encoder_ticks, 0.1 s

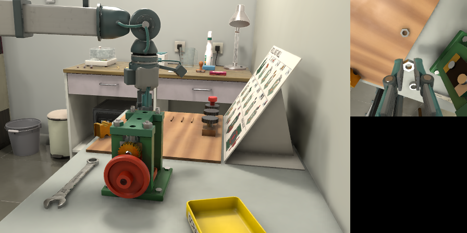R joints -16 89 135 135 0 -89 -14, 753 195 98, 0 0 -100, 49 -87 0, 16. Torso joints 653. Base. Camera 931 -569 336, -13 95 -28, 99 14 3
1871,3057,135,135,2046,1036,1889,16,653,0,0,2048

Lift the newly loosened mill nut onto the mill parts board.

1853,3022,134,134,2047,1070,2186,0,653,0,0,2048
